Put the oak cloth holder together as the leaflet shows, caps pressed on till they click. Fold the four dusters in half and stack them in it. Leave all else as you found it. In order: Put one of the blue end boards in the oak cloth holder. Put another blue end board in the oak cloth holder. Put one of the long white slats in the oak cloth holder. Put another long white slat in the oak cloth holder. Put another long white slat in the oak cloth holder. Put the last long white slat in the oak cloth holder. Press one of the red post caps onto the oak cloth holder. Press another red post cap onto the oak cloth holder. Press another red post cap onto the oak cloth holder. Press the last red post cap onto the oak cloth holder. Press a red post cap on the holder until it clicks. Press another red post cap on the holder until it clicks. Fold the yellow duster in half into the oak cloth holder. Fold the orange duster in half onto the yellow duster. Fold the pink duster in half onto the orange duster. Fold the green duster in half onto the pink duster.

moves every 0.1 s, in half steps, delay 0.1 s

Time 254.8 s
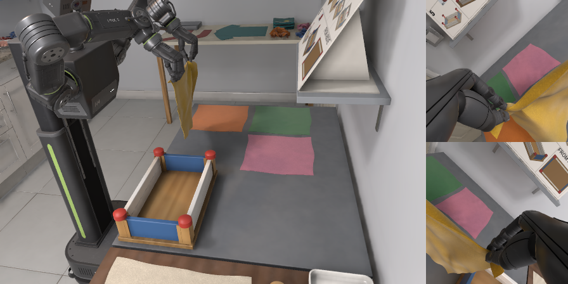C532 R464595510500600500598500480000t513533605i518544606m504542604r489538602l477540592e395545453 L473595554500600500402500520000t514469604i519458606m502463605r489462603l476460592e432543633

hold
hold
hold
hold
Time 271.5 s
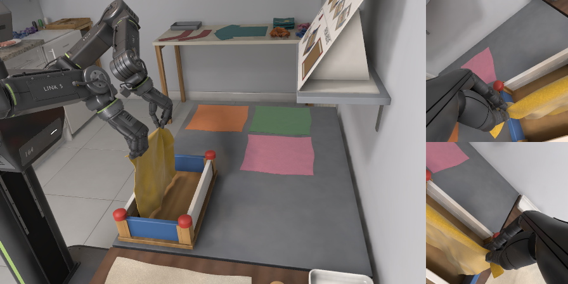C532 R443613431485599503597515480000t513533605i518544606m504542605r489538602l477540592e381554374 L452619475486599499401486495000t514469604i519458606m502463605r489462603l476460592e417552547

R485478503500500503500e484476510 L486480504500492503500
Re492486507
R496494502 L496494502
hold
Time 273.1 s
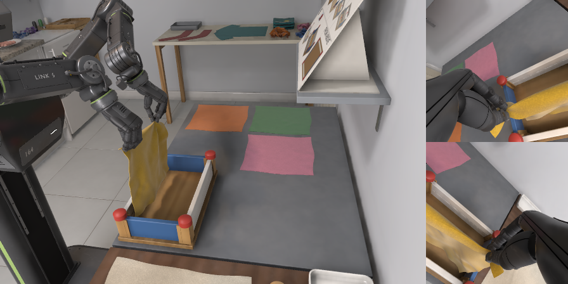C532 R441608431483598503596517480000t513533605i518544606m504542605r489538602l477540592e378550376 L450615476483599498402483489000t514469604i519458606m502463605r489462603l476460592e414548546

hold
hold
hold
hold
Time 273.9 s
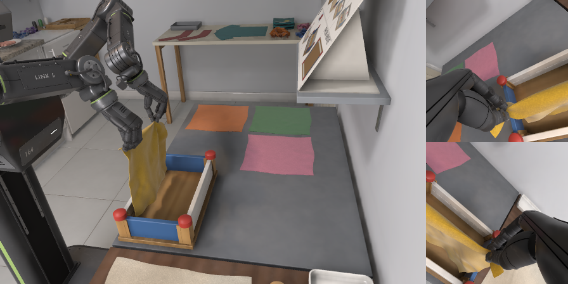C532 R441608431483598503596517480000t513533605i518544606m504542605r489538602l477540592e378550376 L450615476483599498402483489000t514469604i519458606m502463605r489462603l476460592e414548546

R493502499 L494502501
R489506501 L489506501
R480510502500498497500 L483510502500500497500
R476512504 L478512502
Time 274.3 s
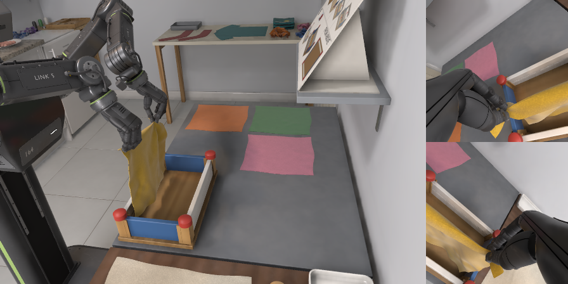C532 R440609431483599503596517480000t513533605i518544606m504542605r489538602l477540592e378550375 L449615476483599498402483489000t514469604i519458606m502463605r489462603l476460592e414548546

R476516504499498494500 L476516504501500496500
R479518504 L479518504501500496500
R493516499499500494500 L494516501501502496500
R507516498 L510514498501502496500
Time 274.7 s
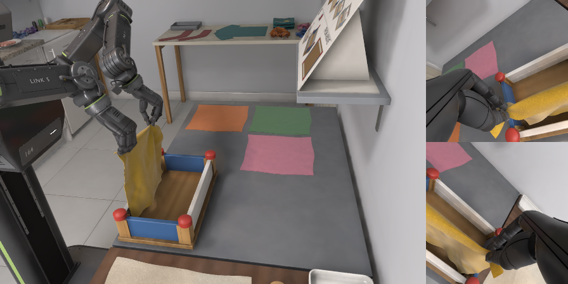C532 R436612432486599503597514481000t513533605i518544606m504542605r489538602l477540592e376550374 L445618477486599498402486489000t514469604i519458606m502463605r489462603l476460592e414547546

R519514495498500496500 L519512495501502496500
R524512496498500496500 L524512496501502496500
R524510496499500494500 L524512496501502496500
R522510495499500494500 L524510496499502494500
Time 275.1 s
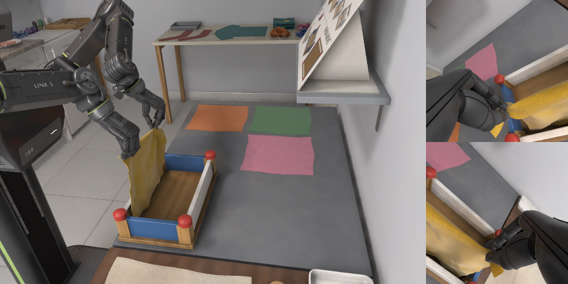C532 R439615431488599502597512481000t513533605i518544606m504542605r489538602l477540592e378551374 L448620476488599499401488490000t514469604i519458606m502463605r489462603l476460592e415549545

R522512495499500494500 L522510495499502494500
R524512496499500494500e511504509 L522510495501504493500
R524514496498500493500 L522514495501504493500e509506489
R522516495498500493500 L522516495501506493500e509506489
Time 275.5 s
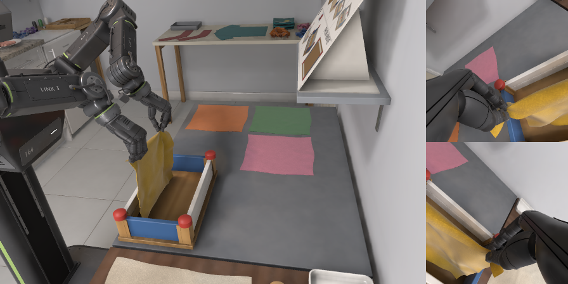C532 R443617431491600502598509481000t513533605i518544606m504542605r489538602l477540592e380552375 L452622475491600499401491491000t514469604i519458606m502463605r489462603l476460592e417550543

R521518496499500492500 L521518496501506493500e510508490
R521522496499500492500 L521520496499508492500e511512493
R518520497499500492500 L518520497499508492500
R515518497499500492500 L515516497501506493500
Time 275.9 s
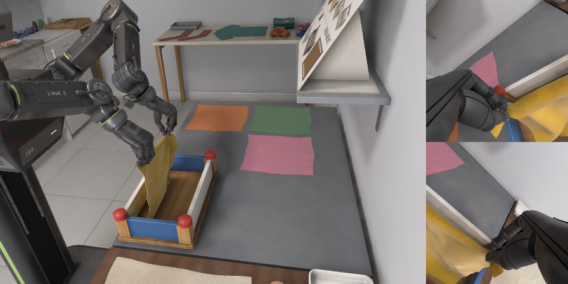C532 R448620430496600501598505481000t513533605i518544606m504542605r489538602l477540592e382553376 L458626474496600500400496496000t514469604i519458606m502463605r489462603l476460592e419552542

R510512498 L511512499499504494500
R507508498498500496500 L506508499501504496500
R503504500 L503504500500502497500
hold
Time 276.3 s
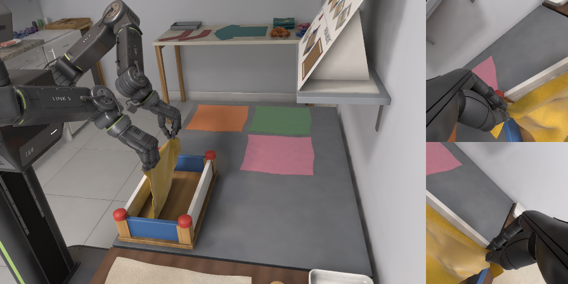C532 R451623429499600500598501480000t513533605i518544606m504542604r489538602l477540592e384555376 L460629473499600500400499499000t514469604i519458606m502463605r489462603l476460592e420553541

hold
hold
hold
hold
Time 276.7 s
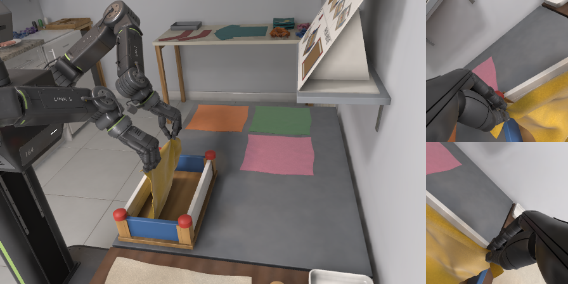C532 R451624429500600500598500480000t513533605i518544606m504542604r489538602l477540592e384555376 L461629473500600500400500499000t514469604i519458606m502463605r489462603l476460592e420553541

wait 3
R503504500 L504502501500502500500
R510510498 L511506499501504498500e513520506
R518518497 L520512498501506498500e521534509
R525524494501502498500 L527516496500508497500e521534506
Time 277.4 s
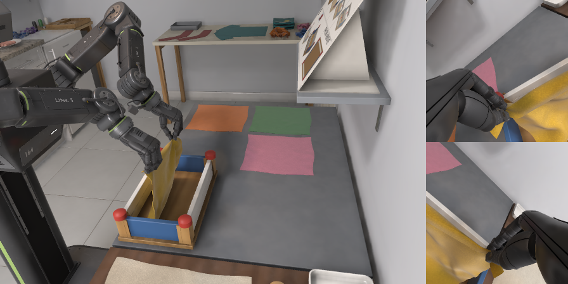C532 R453625429500600500598500481000t513533605i518544606m504542604r489538602l477540592e385556377 L462630473500600500400500501000t514469604i519458606m502463605r489462603l476460592e421554541

R528526494 L531520497498510499500e517528501
R528528494 L531522497498510499500
R526528493 L529524495500508500500
R526528493 L527524496500506500500
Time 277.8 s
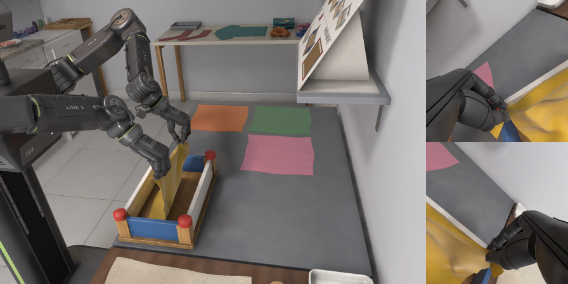C532 R457629428500600500598500480000t513533605i518544606m504542604r489538602l477540592e388558378 L467633472500600500400500506000t514469604i519458606m502463605r489462603l476460592e424560542

R528528494 L525526494500506500500e518532494
R528530494 L525526494e520542501
R528528494 L527526496500504497500
R528528494 L525526497500504497500
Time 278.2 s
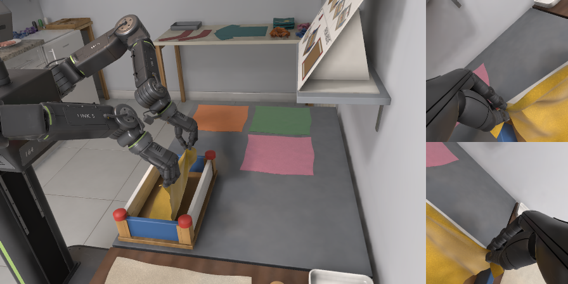C532 R463635426500600500598500480000t513533605i518544606m504542604r489538602l477540592e392562379 L473639471500600500400500510000t514469604i519458606m502463605r489462603l476460592e427565541

R524524496 L524524496498506499500
R519522495 L518520497
R514516496e512528497 L514514498500504500500
R510512498e511530493 L508510499
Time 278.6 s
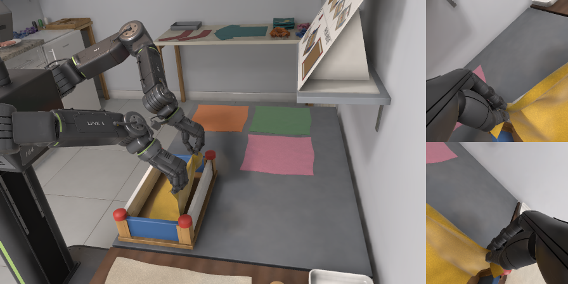C532 R468640426500600500598500480000t513533605i518544606m504542604r489538602l477540592e395566380 L477643470500600500401500513000t514469604i519458606m502463605r489462603l476460592e429570540

hold
hold
hold
hold
R493504499 L493504502
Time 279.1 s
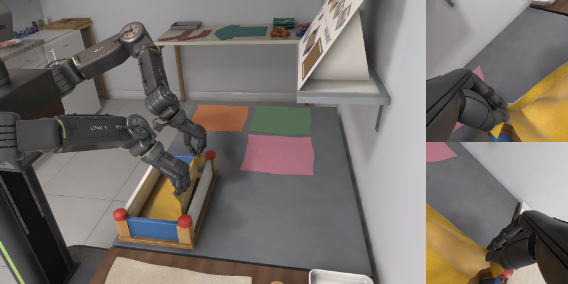C532 R469641425500600500598500480000t513533605i518544606m504542604r489538602l477540592e396570379 L478644470500600500401500513000t514469604i519458606m502463605r489462603l476460592e430570539

R486510502500500503500 L488510503
R479520504 L478516505500500503500
R472526506501498506500 L471522505501500506500
R468530505501498506500 L467526506501502506500
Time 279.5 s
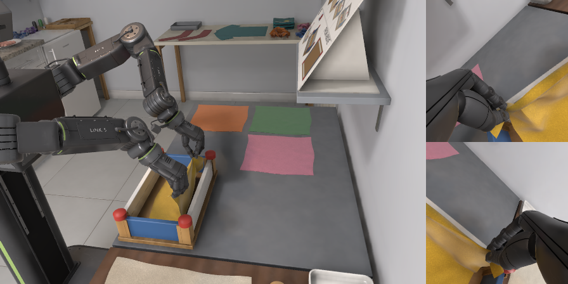C532 R467644426499600500598501480000t513533605i518544606m504542604r489538602l477540592e396570379 L476646470499600500401499513000t514469604i519458606m502463605r489462603l476460592e430571540

R468530505501498506500 L467526506501502506500
R468530505501498506500 L464528507501502506500
R468532505501498506500 L465528505501500506500
R468530505501498506500 L467528506501500506500
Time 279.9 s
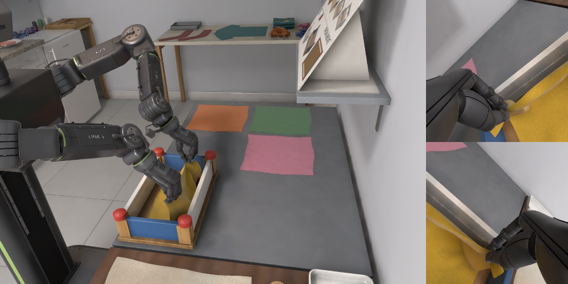C532 R461649427495600501598505481000t513533605i518544606m504542605r489538602l477540592e396572377 L470651472496600500401496514000t514469604i519458606m502463605r489462603l476460592e430573541

R468530505501498506500 L467526506502502507500
R471528505501498506500e503508500 L469526506e505528509
R471528505502498507500 L469526506502502504500e505530509
R472528506502500507500 L471526507501502506500
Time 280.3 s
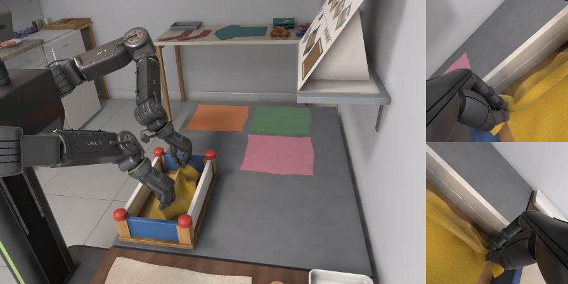C532 R456655428492600501598508482000t513533605i518544606m504542605r489538602l477540592e396574376 L464656473492600501401492515000t514469604i519458606m502463605r489462603l476460592e431576542

R471528505501500506500 L472526506501502506500
R471528505501500506500 L472526506502502507500
R473528504501500506500e505526497 L472526506502502507500
R475526506501500506500e503528493 L472522506501502506500
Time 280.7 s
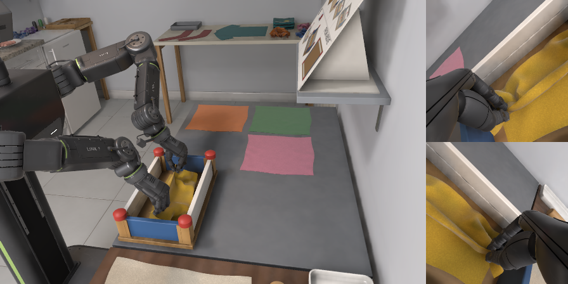C532 R451660429488599502598512482000t513533605i518544606m504542605r489538602l477540592e396577376 L459661474489599502402489516000t514469604i519458606m502463605r489462603l476460592e431580544

R476524504e502530491 L476520504
R479520504500498503500e501524493 L479518504500502503500
R482518503 L481516505500500503500
R483516502500500503500 L482514503
